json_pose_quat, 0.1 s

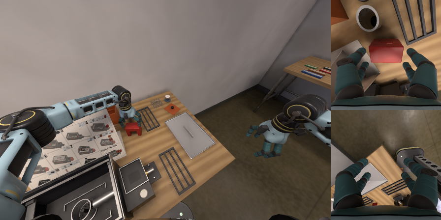R 353 -389 219, 0 0 -100, -99 12 0, 74, tips 19 -45 131, 19 45 131, -19 45 131, -19 -45 131. L 546 206 112, 0 0 -100, 5 -100 0, 86, tips 19 52 133, 19 -50 133, -19 -50 133, -19 49 133. Base. Head 0 47. Camera 133 -1 670, 68 0 -73, 0 -100 0
{"right": {"position": [0.353, -0.389, 0.219], "rotation": [0.002, -0.662, 0.749, 0.001], "gripper": 0.074, "thumb": [0.019, -0.045, 0.131], "index": [0.019, 0.045, 0.131], "middle": [-0.019, 0.045, 0.131], "ring": [-0.019, -0.045, 0.131]}, "left": {"position": [0.546, 0.206, 0.112], "rotation": [0.001, -1.000, -0.025, 0.001], "gripper": 0.086, "thumb": [0.019, 0.052, 0.133], "index": [0.019, -0.050, 0.133], "middle": [-0.019, -0.050, 0.133], "ring": [-0.019, 0.049, 0.133]}, "base": [0.000, 0.000, 0.000], "head": [0.001, 0.820]}

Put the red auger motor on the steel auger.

{"left": {"position": [0.547, 0.205, 0.082], "rotation": [0.003, -1.000, -0.024, -0.001], "gripper": 0.099, "thumb": [0.019, 0.058, 0.131], "index": [0.019, -0.057, 0.131], "middle": [-0.019, -0.058, 0.131], "ring": [-0.019, 0.058, 0.131]}}
